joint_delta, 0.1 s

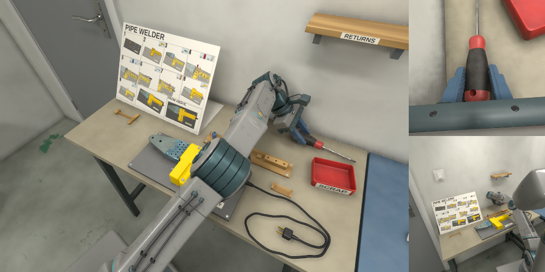R joints 12 55 38 54 -75 83 -70, 771 -100 10, 21 -66 -72, -98 -16 -14, 34. Torso joints 252. Camera 192 -193 567, 49 46 -74, 67 -74 -3

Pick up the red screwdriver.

R497486500482509515476498
